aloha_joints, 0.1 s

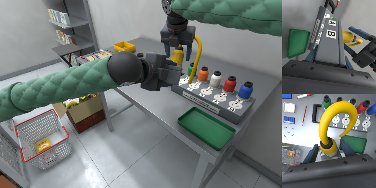R joints -35 122 43 98 99 -81 62, 795 -527 1124, 27 -17 -95, -54 -84 0, 70. L joints 88 -5 -75 95 42 -60 151, 691 -474 1104, 52 -72 -45, 41 -25 88, 62. Torso joints 533. Camera 225 -347 1382, 80 -3 -60, -8 -99 -6
[1.532, -0.079, -1.303, 1.651, 0.739, -1.054, 2.642, 0.56, -0.617, 2.126, 0.755, 1.704, 1.721, -1.405, 1.085, 0.64, 0.533]

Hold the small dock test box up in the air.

[1.531, -0.077, -1.303, 1.657, 0.719, -1.048, 2.648, 0.47, -0.617, 2.125, 0.754, 1.709, 1.720, -1.404, 1.089, 0.88, 0.533]
